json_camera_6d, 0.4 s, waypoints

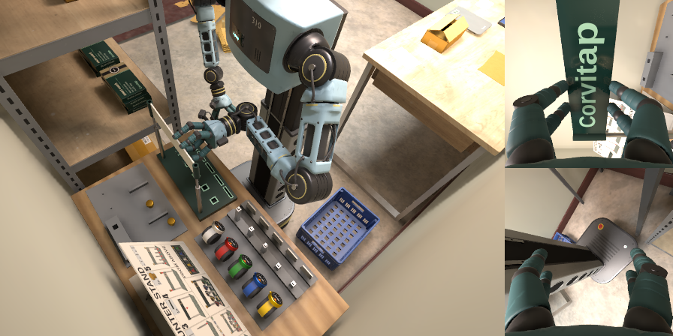R -112 -197 1427, 23 88 41, -91 5 40, 112, tips 19 -66 131, 19 66 131, -19 66 131, -19 -66 131. L -196 -55 890, -81 46 -37, -8 54 84, 54, tips 19 35 130, 19 -35 131, -19 -34 131, -19 35 131. Base. Camera 1880, 9 -52 -85
{"right": {"position": [-0.112, -0.197, 1.427], "rotation": [-0.333, 0.470, -0.817, -0.915, 0.049, 0.401], "gripper": 0.112, "thumb": [0.019, -0.066, 0.131], "index": [0.019, 0.066, 0.131], "middle": [-0.019, 0.066, 0.131], "ring": [-0.019, -0.066, 0.131]}, "left": {"position": [-0.196, -0.055, 0.890], "rotation": [-0.587, -0.705, 0.399, -0.081, 0.541, 0.837], "gripper": 0.054, "thumb": [0.019, 0.035, 0.130], "index": [0.019, -0.035, 0.131], "middle": [-0.019, -0.034, 0.131], "ring": [-0.019, 0.035, 0.131]}, "base": [0.000, 0.000, 0.000]}

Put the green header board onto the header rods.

{"right": {"position": [-0.111, -0.197, 1.427], "rotation": [-0.332, 0.471, -0.817, -0.915, 0.048, 0.400], "gripper": 0.112, "thumb": [0.019, -0.066, 0.131], "index": [0.019, 0.066, 0.131], "middle": [-0.019, 0.066, 0.131], "ring": [-0.019, -0.066, 0.131]}, "left": {"position": [-0.198, -0.042, 0.912], "rotation": [-0.587, -0.705, 0.397, -0.082, 0.539, 0.838], "gripper": 0.039, "thumb": [0.019, 0.014, 0.126], "index": [0.019, -0.001, 0.120], "middle": [-0.019, -0.002, 0.122], "ring": [-0.019, 0.002, 0.122]}, "base": [0.000, 0.000, 0.000]}
